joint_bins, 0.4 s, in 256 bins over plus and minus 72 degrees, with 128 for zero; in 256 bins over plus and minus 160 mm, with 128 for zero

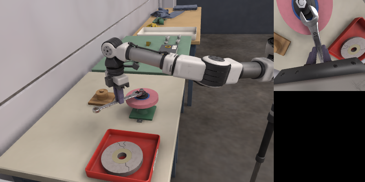R joints -37 101 87 55 -97 -100 -60, 888 99 991, -1 1 -100, -64 77 1, 19. Torso joints 599. Base. Camera 699 854 1467, 13 -86 -50, -99 -11 -7

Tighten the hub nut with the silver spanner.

126 129 130 136 125 130 122 1 128 128 128 128
